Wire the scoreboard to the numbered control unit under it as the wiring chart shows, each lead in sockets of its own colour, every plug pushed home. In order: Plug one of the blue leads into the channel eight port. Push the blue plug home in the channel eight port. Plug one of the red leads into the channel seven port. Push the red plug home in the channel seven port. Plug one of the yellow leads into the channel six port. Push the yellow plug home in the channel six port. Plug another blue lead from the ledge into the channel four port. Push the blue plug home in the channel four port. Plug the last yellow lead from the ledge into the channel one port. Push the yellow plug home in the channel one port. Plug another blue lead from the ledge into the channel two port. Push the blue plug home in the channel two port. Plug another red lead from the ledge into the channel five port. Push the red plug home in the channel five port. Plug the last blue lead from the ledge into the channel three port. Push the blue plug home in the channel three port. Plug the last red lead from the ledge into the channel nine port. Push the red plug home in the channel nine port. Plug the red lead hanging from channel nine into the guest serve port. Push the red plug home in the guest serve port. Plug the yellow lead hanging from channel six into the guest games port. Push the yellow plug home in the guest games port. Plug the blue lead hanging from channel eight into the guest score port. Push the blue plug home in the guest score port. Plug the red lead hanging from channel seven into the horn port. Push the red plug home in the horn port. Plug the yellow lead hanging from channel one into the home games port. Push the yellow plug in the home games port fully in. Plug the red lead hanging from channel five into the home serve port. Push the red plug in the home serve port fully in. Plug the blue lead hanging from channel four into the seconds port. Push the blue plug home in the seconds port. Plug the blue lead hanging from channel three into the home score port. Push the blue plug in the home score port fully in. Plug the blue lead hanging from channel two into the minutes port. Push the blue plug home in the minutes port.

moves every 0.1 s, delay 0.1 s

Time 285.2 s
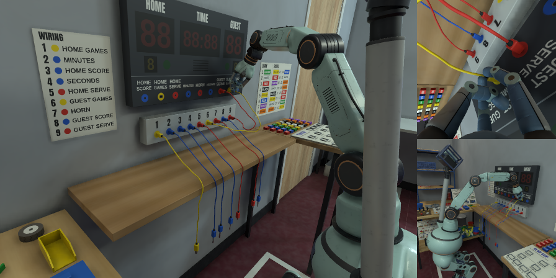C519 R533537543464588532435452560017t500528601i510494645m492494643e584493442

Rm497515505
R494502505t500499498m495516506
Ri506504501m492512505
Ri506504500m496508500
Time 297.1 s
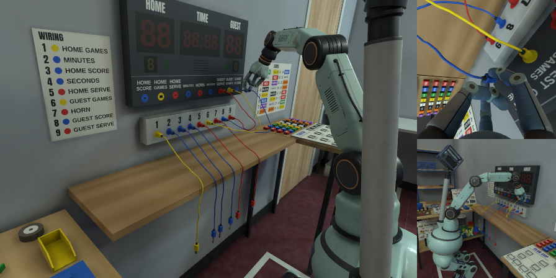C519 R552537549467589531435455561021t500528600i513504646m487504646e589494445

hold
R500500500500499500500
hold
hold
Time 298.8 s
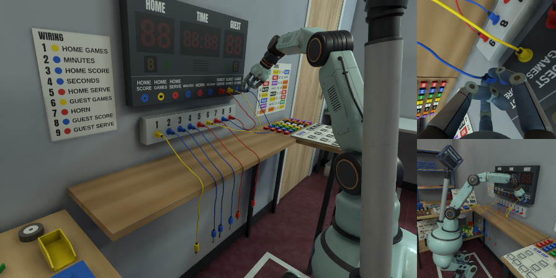C519 R550538550458583537438444554021t500528600i513504646m487504646e590491441

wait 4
R499500501500501500500
R498500502500502500500
R497500503
R497500503
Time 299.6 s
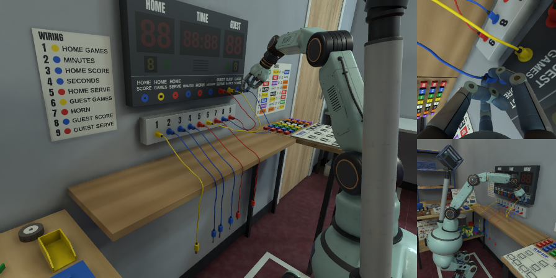C519 R550538551458583538439444555021t500528600i513504646m487504646e590491441

R497500503
R497500503
hold
hold
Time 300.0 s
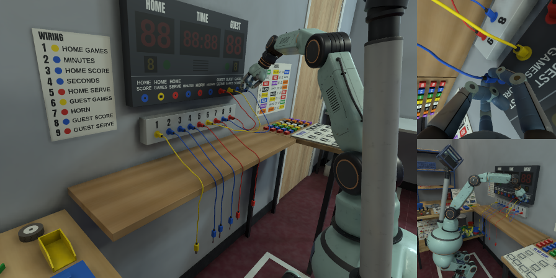C519 R548538552459583538439444555021t500528600i513504646m487504646e590492443

hold
hold
R496500503
R493500506
R491499508
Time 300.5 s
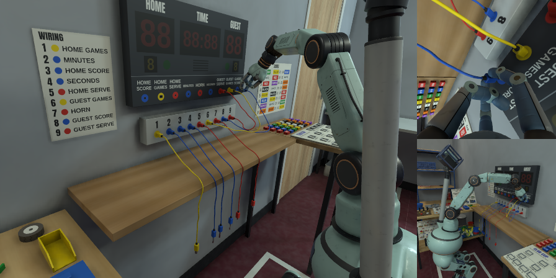C519 R548538552459583538439444556021t500528600i513504646m487504646e590493443

R491498508
R493499506
hold
hold
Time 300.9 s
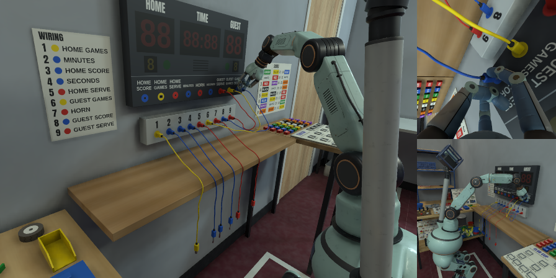C519 R545537555459583538439444556020t500528600i514501645m488501645e588496447

Rt500499499i506504499m494504499
hold
Ri506504499m494504499
Rt500500501i507504499m494504499
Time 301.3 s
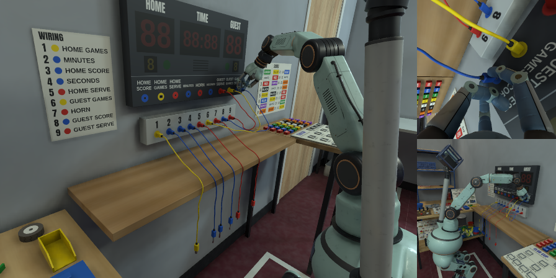C519 R544537555459583538439444556024t500528600i516503644m484503644e588496447

Ri507507502m492508502
Rt500501502i504507503m495507503
Rt500501502i502506502m497506502
Ri500503501m500503501
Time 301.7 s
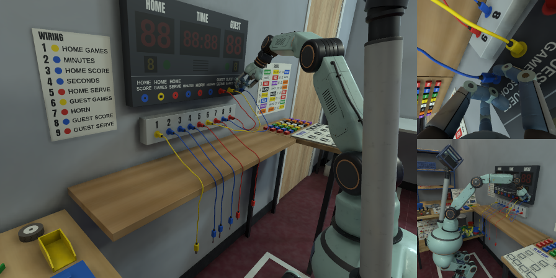C519 R544537555459583538439444555036t500528601i524510646m477510645e588496447

hold
Ri499501500
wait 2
R505499496498500498500
R509499492496500496500
